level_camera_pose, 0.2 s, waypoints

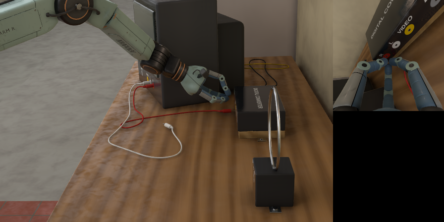R 154 511 1460, 84 53 5, -53 84 -6, 4, tips 0 -10 146, 9 5 146, -9 5 146. Base. Camera 569, -2 35 94, 100 6 0
R539628615584553505447584494004t500500500i500500500m500500500 B500500500

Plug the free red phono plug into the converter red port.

R539628615584553505447585494004t500501500i499500500m502500500
